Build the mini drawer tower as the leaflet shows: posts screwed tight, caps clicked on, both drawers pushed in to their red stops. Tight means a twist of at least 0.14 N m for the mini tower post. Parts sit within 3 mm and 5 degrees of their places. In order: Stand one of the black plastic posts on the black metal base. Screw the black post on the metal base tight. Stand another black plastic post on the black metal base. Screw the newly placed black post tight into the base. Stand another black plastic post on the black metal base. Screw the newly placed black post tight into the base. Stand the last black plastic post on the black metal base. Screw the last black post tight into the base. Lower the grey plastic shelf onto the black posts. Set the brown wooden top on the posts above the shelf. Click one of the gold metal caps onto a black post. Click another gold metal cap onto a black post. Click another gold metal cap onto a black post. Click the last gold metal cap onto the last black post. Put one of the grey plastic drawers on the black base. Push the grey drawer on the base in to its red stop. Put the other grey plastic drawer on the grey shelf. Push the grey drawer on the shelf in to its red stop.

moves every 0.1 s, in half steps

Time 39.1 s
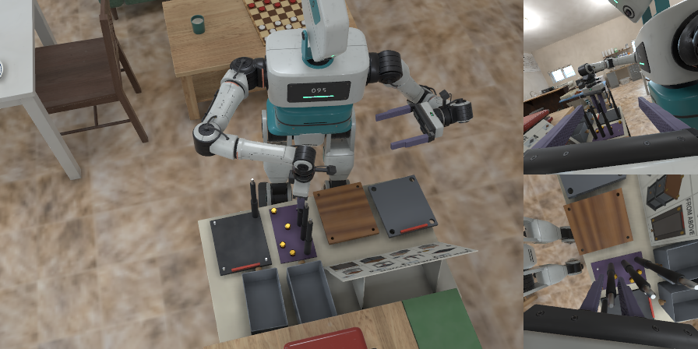C558 R522909471500600500480500402032e449842491 L589869513403507476478519596128e639914582

hold
hold
hold
hold
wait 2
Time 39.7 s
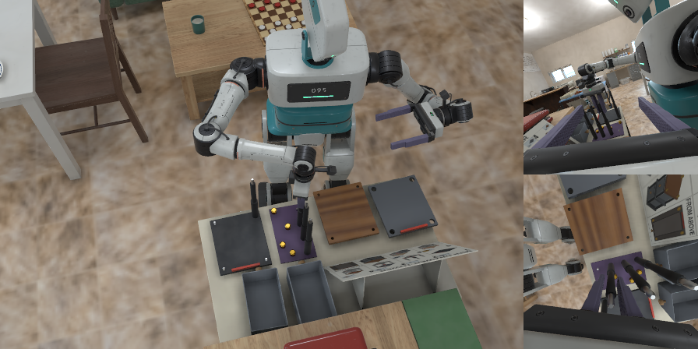C558 R522909471500600500480500402029e450842490 L589869513403507476478519596128e639914582

R500500500500500500471
hold
hold
hold
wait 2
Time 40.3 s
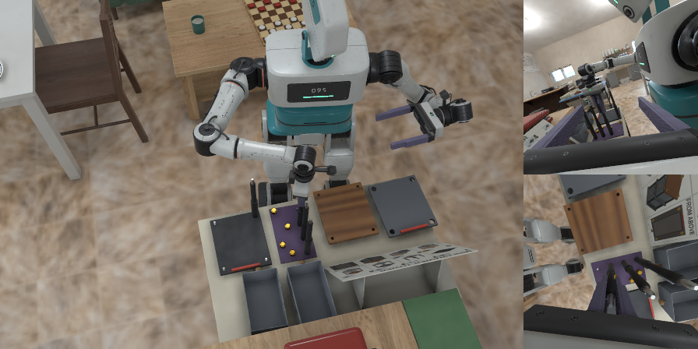C558 R522909471500600500480500402017e450842490 L589869513403507476478519596128e639914582

R500482500
R497462500500498500500
R484456491500488500500
R463462477500474500500
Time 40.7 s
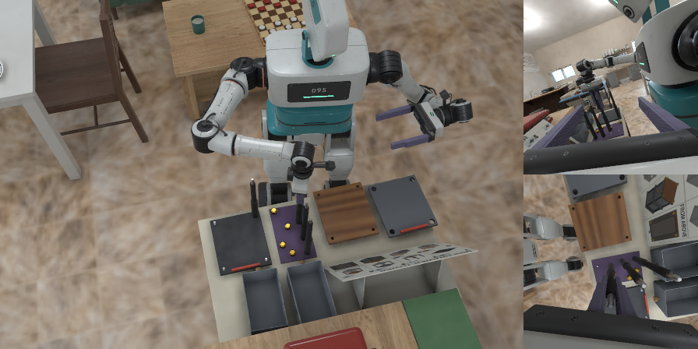C558 R520902470500600500487500401017e449840491 L589869513403507476478519596128e639914582

R437476460500456500500
R415488444500440500500
R404496438500432500500
R400496437500428500500
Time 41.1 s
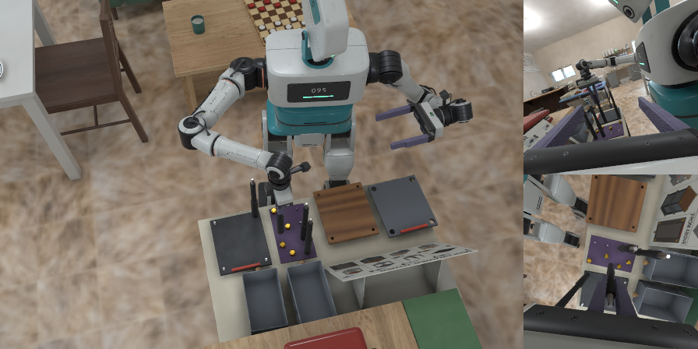C558 R501899457501600501532500405017e438841496 L589869513403507476478519596128e639914582

R400496437499426501500
R400496437499426501500e469502520
R400496437499426501500e478500514
R399494435499426501500e485498511
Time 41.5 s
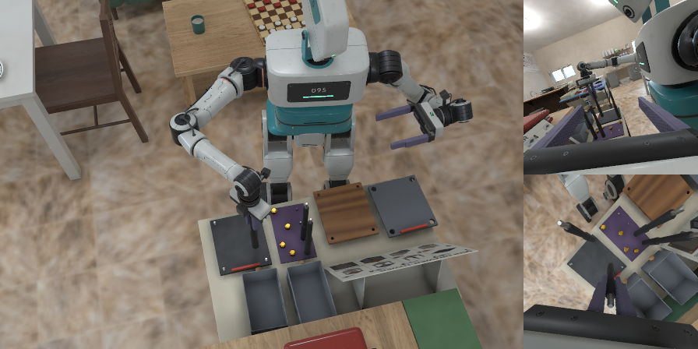C558 R479898443501600501578500437017e431842500 L589869513403507476478519596128e639914582

R400496437499426501500
R401496438499428501500
R412498444497436503500
R430502452497448503500
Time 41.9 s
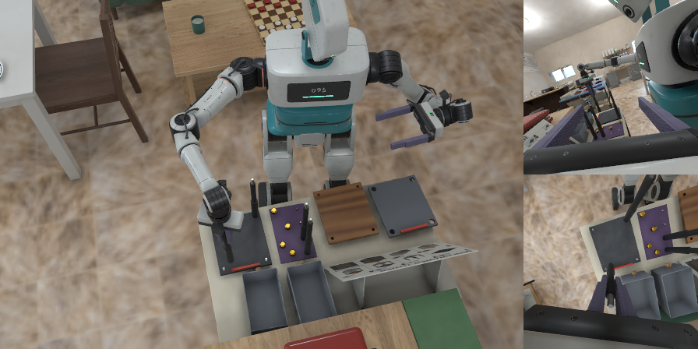C558 R460898432501600501597499478017e431842500 L589869513403507476478519596128e639914582

R458516471499466501500
R481526485499482501500
R495520494
hold
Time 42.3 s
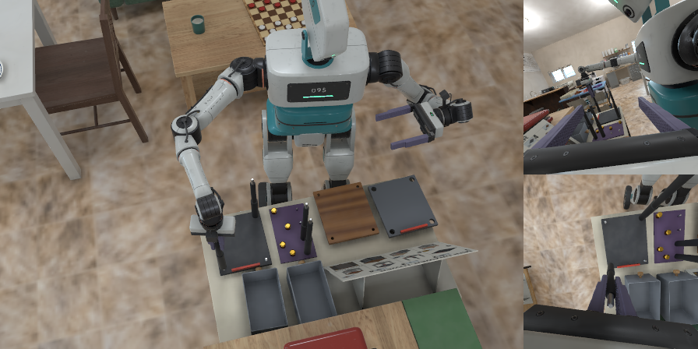C558 R454902428500600500600500494017e432844499 L589869513403507476478519596128e639914582

hold
hold
R503506500
R504512499
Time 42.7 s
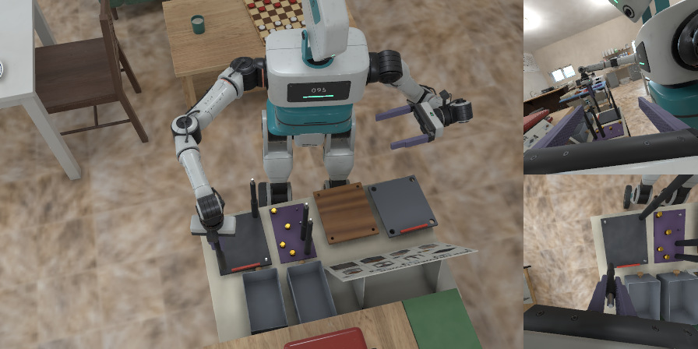C558 R454903428500600500600500494017e432844499 L589869513403507476478519596128e639914582

R501516499
R500516500
R500516500
R500512500
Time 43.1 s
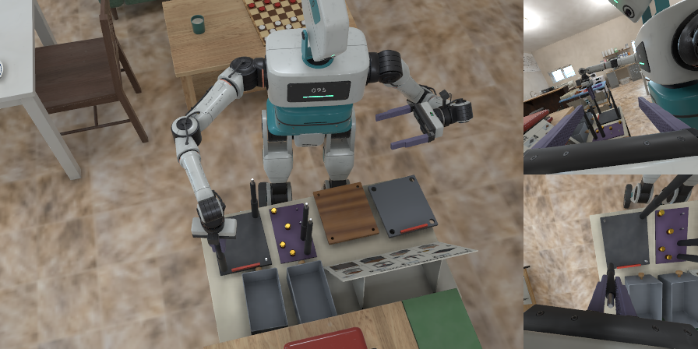C558 R455906428500600500600500494017e432846499 L589869513403507476478519596128e639914582

R500506500
R500502500
hold
hold
R500502500500546500500
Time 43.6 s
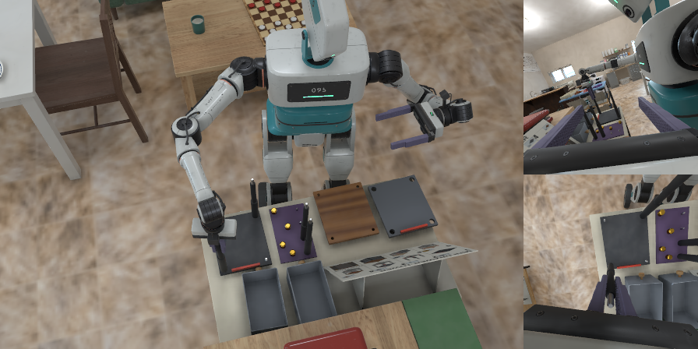C558 R455906428500600500599500489017e432846499 L589869513403507476478519596128e639914582

R500502500500594500500
R500502500500610500500
R500502500500610500500
R500502500500612500500
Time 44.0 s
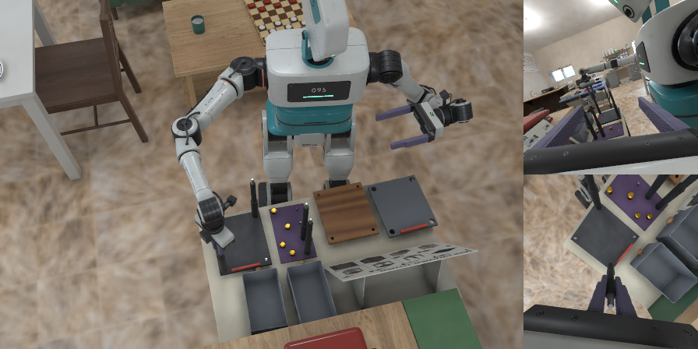C558 R455906428500600500560500420017e432846499 L589869513403507476478519596128e639914582

R500502500500612500500
R499502499500610500500
R499502499500610500500
R499502499500612500500e498494504
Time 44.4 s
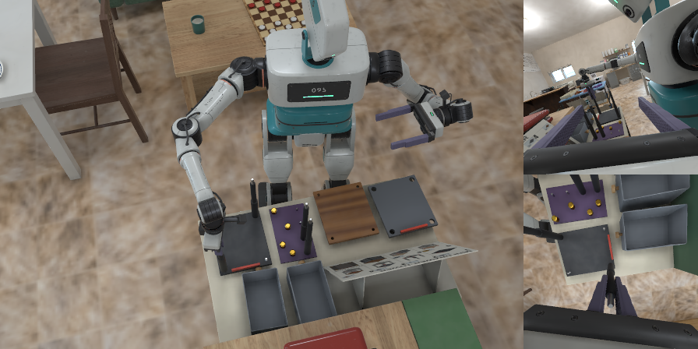C558 R455906427500600500479500402017e432847499 L589869513403507476478519596128e639914582

R499502499500612500500
R499502499500612500500
R497502500500612500500
R499502501500610500500
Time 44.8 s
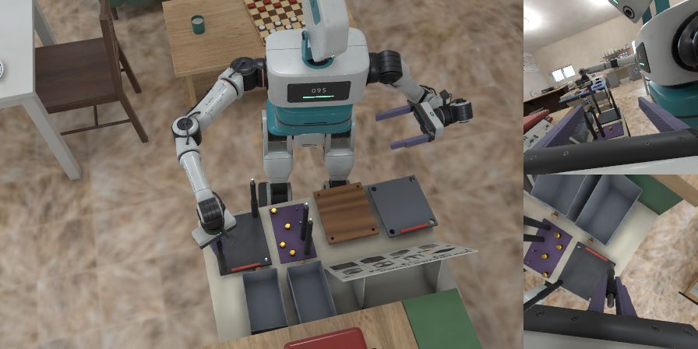C558 R455906427500600500413500451017e432846499 L589869513403507476478519596128e639915582

R499502501500610500500
R497502500500612500500
R499502501500612500500
R499502501500612500500
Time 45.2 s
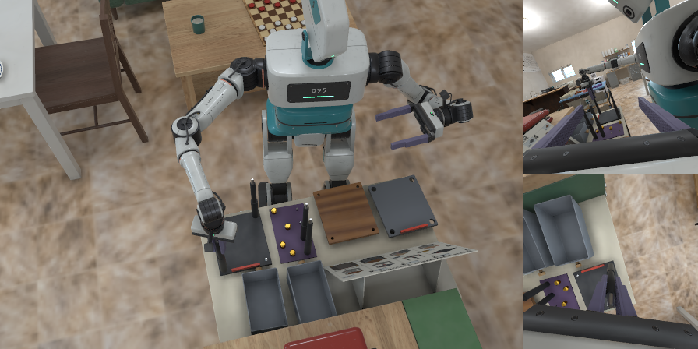C558 R454906427500600500403500522017e432846499 L589869513403507476478519596128e639915582

R499502501500612500500
R499502501500610500500
R499502501500610500500e499494501
R499502501500612500500
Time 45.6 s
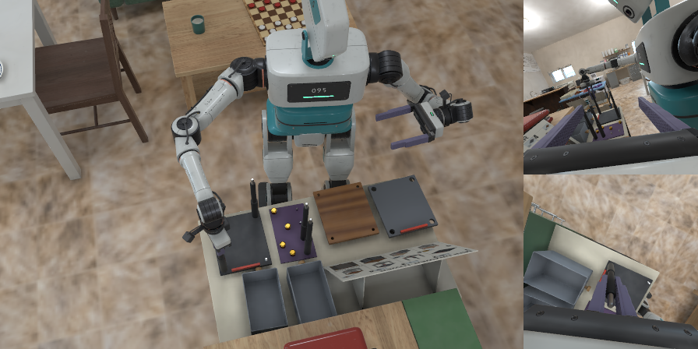C558 R454907427500600500462500592017e432846499 L589869513403507476478519596128e639914582

R500502503500612500500
R500502503500612500500
R500502503500610500500
R500502503500610500500
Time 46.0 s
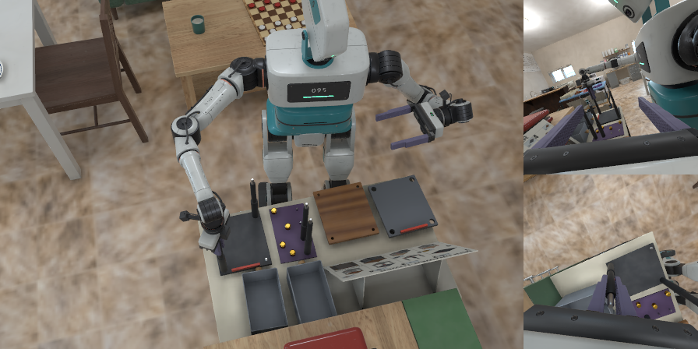C558 R454907428500600500544500590017e432845499 L589869513403507476478519596128e639914582

R501502501500604500500
R501502501500564500500
R500502500500522500500
hold
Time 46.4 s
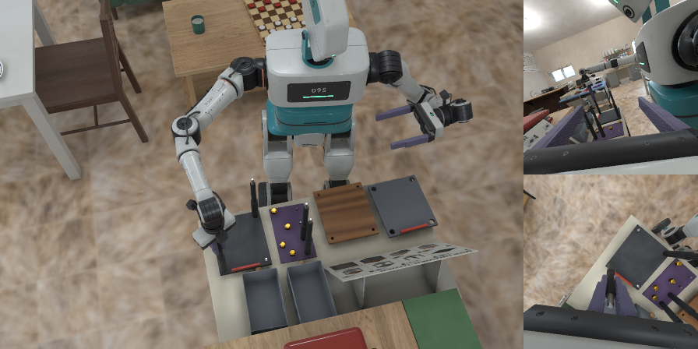C558 R454907428500600500575500566017e432845499 L589869513403507476478519596128e639914582

hold
R501502501500500500510
hold
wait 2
R500502500
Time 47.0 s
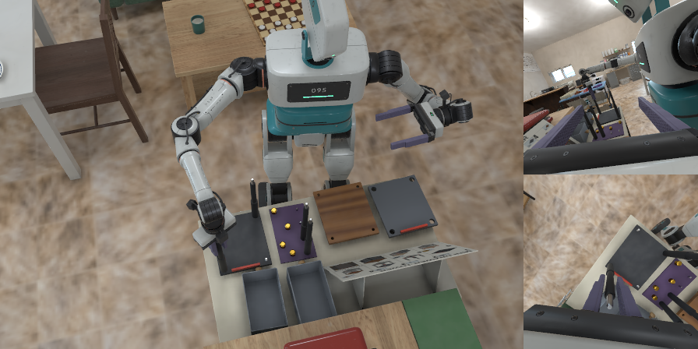C558 R455907428500600500575500566027e432846499 L589869513403507476478519596128e639914582

hold
R500500500500474500500
R500500500500428500500
R501498499500398500500
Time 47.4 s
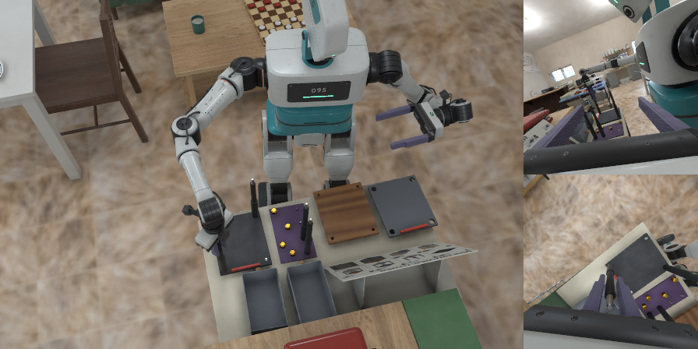C558 R454907428500600500547500588027e432846499 L589869513403507476478519596128e639914582

R501498499500388500500
R500500500500386500500
R500500500500388500500
R500500500500388500500
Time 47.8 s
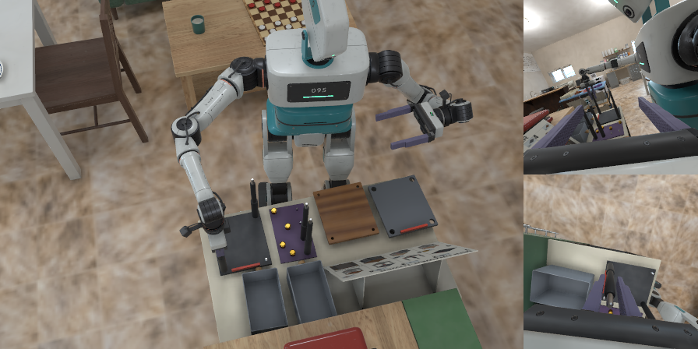C558 R455907428500600500465500594027e432846499 L589869513403507476478519596128e639914582

R500500500499386499500
R500500500499386499500e496496504
R499500499500388500500
R500498500500388500500
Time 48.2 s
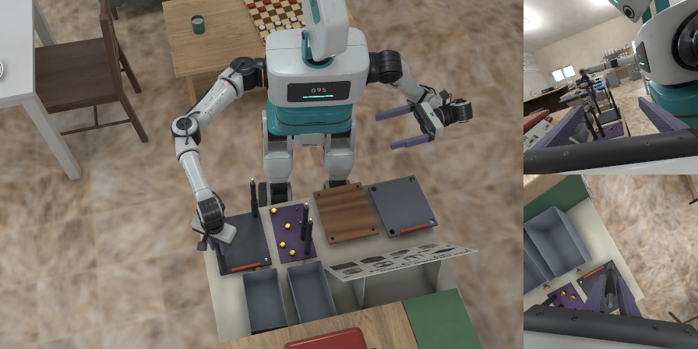C558 R454907428500600500406500534027e432846499 L589869513403507476478519596128e639914582

R500500500500388500500
R500500500500388500500
R500500500500386500500
R500500500500386500500
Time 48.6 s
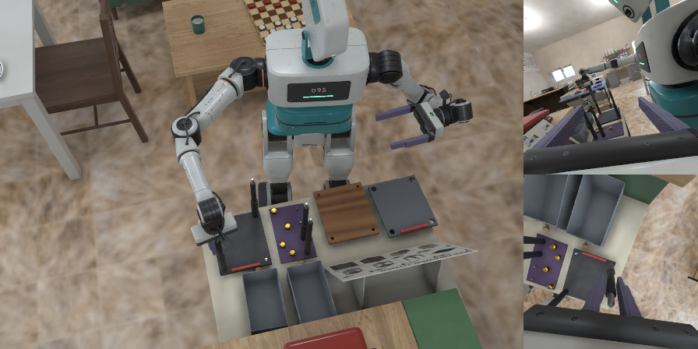C558 R454907428500600500413500451027e432846499 L589869513403507476478519596128e639914582

R500500500499388499500
R500500500499388499500
R500500500500388500500
R500500500500388500500
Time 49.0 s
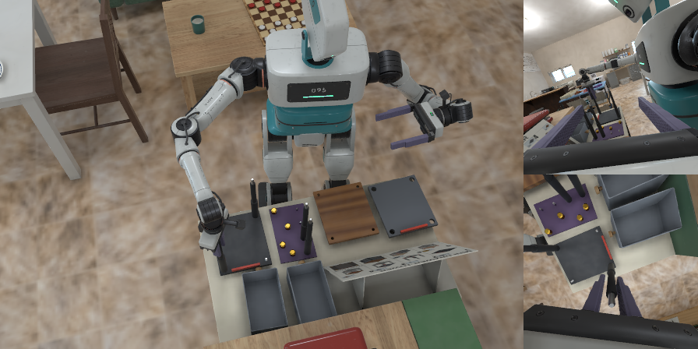C558 R454907428500600500470500405027e432847499 L589869513403507476478519596128e639914582

R500502500500386500500
R500502500499386501500
R500500500500388500500
R500500500500388500500
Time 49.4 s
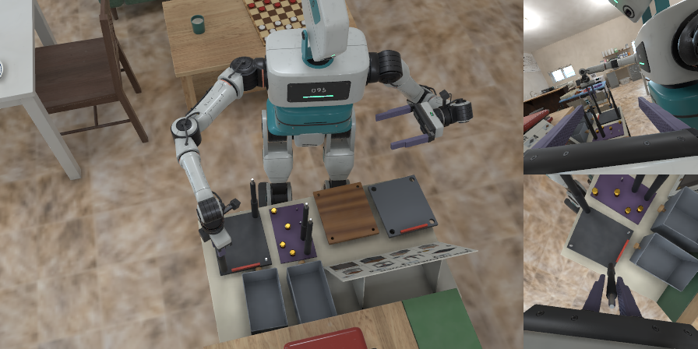C558 R454907428500600500561500421027e432847499 L589869513403507476478519596128e639914582

R500500500500388500500e501492499
R500500500500388500500
R500498500500386500500
R500500500500412500473
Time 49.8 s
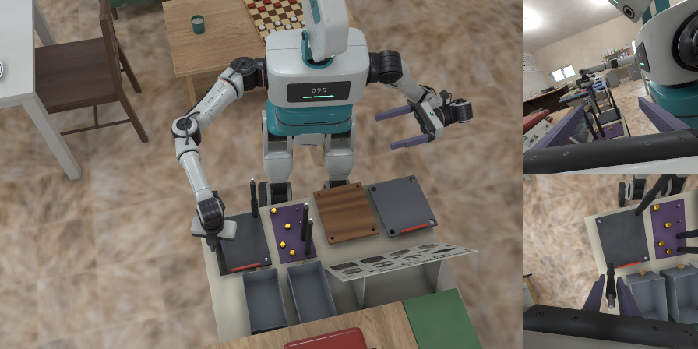C558 R454907428500600500600500492027e432846499 L589869513403507476478519596128e639914582

R500500500500458500500
hold
hold
hold
hold
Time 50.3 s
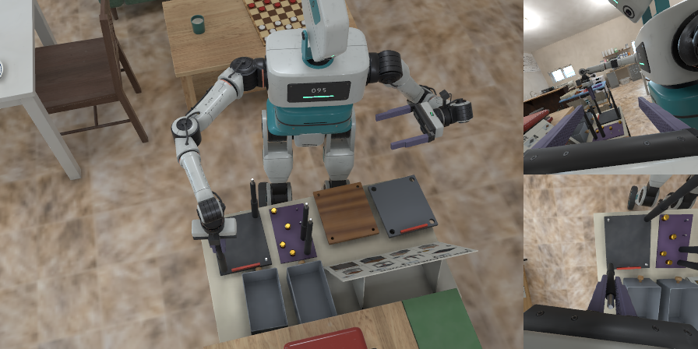C558 R455907428500600500600500503017e432846499 L589869513403507476478519596128e639914582

R500500500500526500500
R500500500500572500500
R500500500500602500500
R500500500500612500500
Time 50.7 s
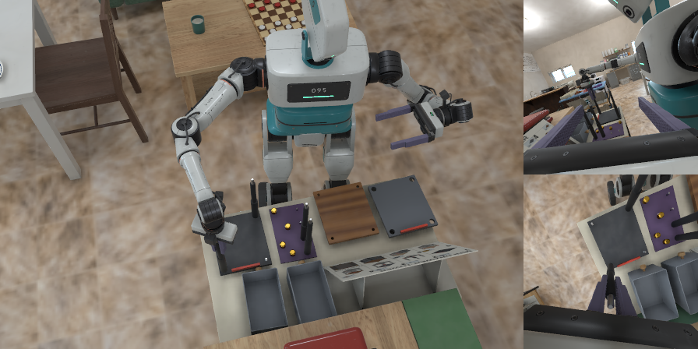C558 R455907428500600500591500458017e432846499 L589869513403507476478519596128e639914582

R500500500500614500500
R497500500500612500500
R497500500500612500500
R499500501500614500500
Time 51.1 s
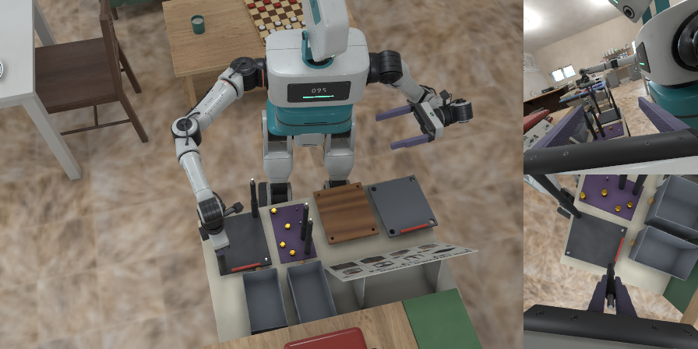C558 R455907427500600500528500404017e432847499 L589869513403507476478519596128e639914582

R499500501500614500500
R499500501500614500500
R499500501500612500500e500490500
R499500501500612500500
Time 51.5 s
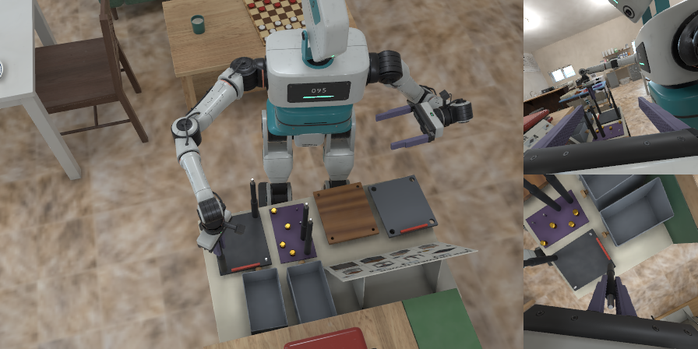C558 R455907427500600500445500416017e432846499 L589869513403507476478519596128e639915582

R500500503500614500500
R500500503500614500500
R500500503500612500500
R500500503500612500500
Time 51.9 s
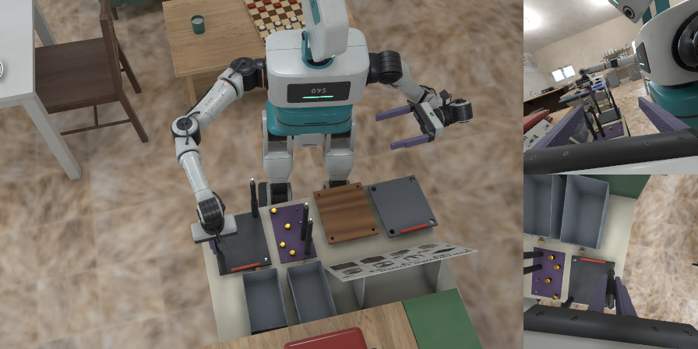C558 R454907427500600500403500477017e432846499 L589869513403507476478519596128e639915582

R503500503500612500500
R503500503500612500500
R503500503500612500500
R503500503500614500500
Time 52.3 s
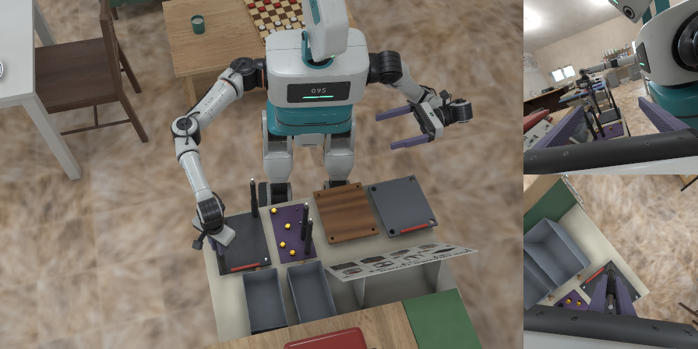C558 R454907427500600500425500567017e432846499 L589869513403507476478519596128e639915582

R504500502500614500500
R504500502500612500500
R504500502500612500500
R504500502500612500500
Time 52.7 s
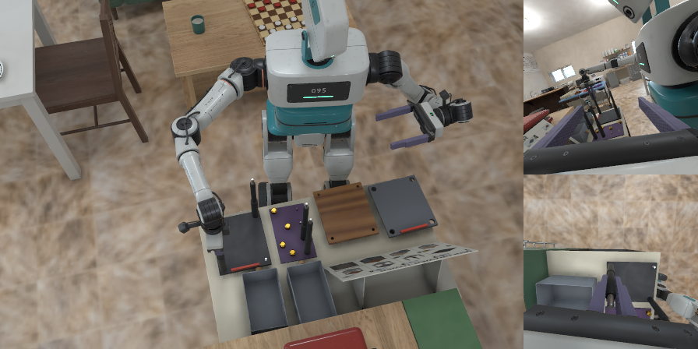C558 R454907428500600500502500600017e432846499 L589869513403507476478519596128e639915582

R506500500500612500500
R504500499500612500500e501492501
R504500499500588500500
R504500499500542500500
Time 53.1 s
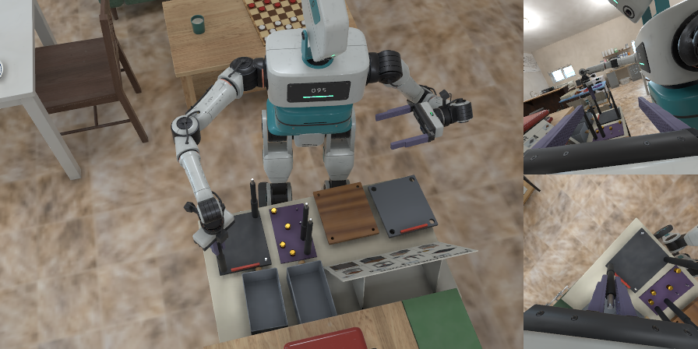C558 R454907428500600500572500569017e432845499 L589869513403507476478519596128e639914582

hold
hold
R504500499500498500510
hold
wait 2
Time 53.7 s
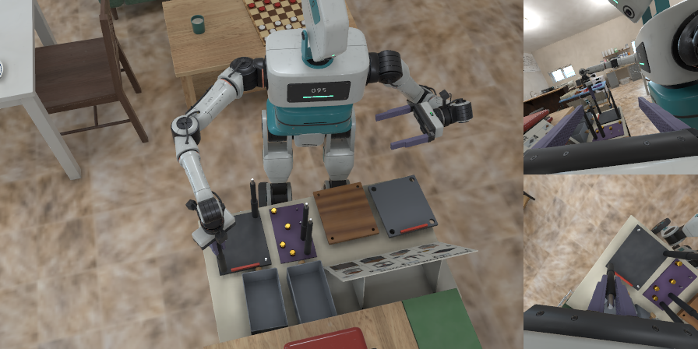C558 R454907428500600500575500566022e432845499 L589869513403507476478519596128e639914582

hold
hold
R499500501500492500500
R500500500500452500500
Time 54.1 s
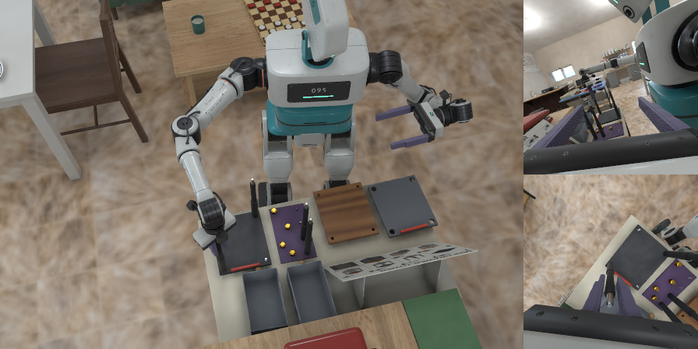C558 R455907428500600500573500568027e432845499 L589869513403507476478519596128e639914582

R500500500500410500500
R500500500500392500500
R500500500500388500500
R500500500500386500500
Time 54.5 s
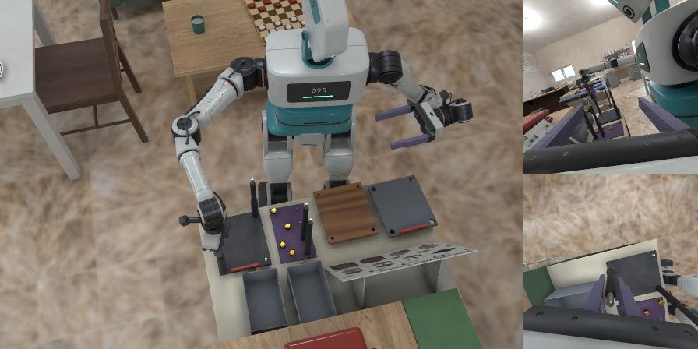C558 R455907428500600500507500600027e432846499 L589869513403507476478519596128e639914582

R500500500499386499500
R500500500499388499500
R500500500500388500500
R500500500500386500500
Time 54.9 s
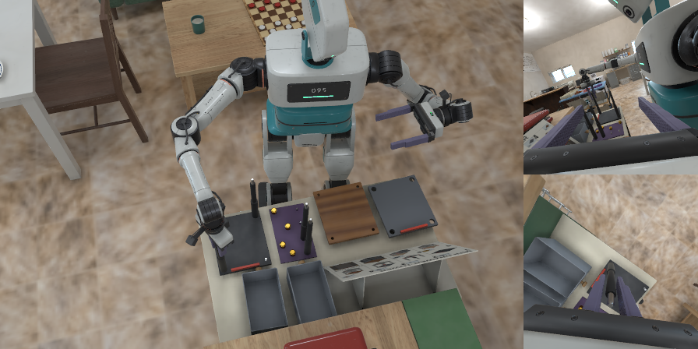C558 R455907428500600500429500570027e432846499 L589869513403507476478519596128e639914582

R500500500500386500500
R500500500499388501500
R500500500500388500500
R500500500500388500500
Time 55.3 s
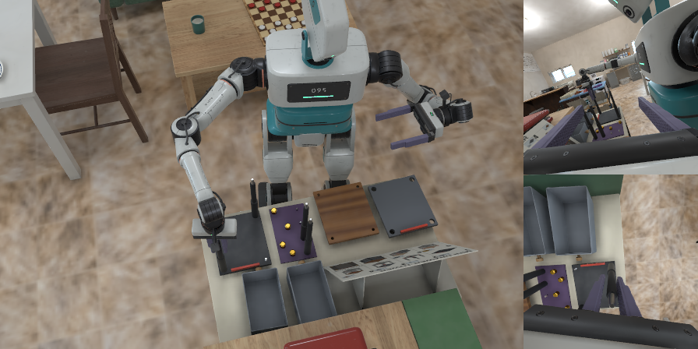C558 R455907428500600500400500492027e432847499 L589869513403507476478519596128e639914582

R500500500500388500500
R499500499500386500500
R500500500500386500500
R500500500500388500500e500494500
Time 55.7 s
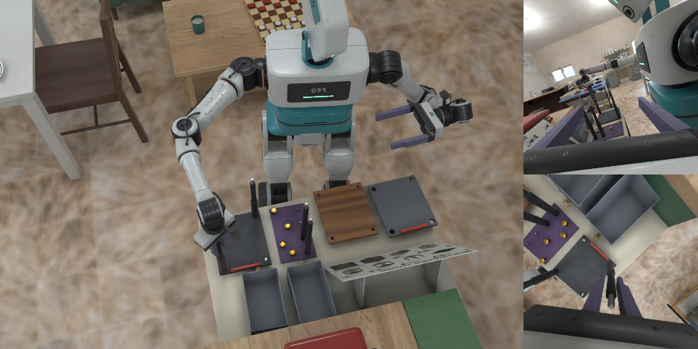C558 R455907428500600500441500419027e432847499 L589869513403507476478519596128e639914582

R500500500500388500500
R500500500500386500500
R500500500500386500500
R500500500500388500500
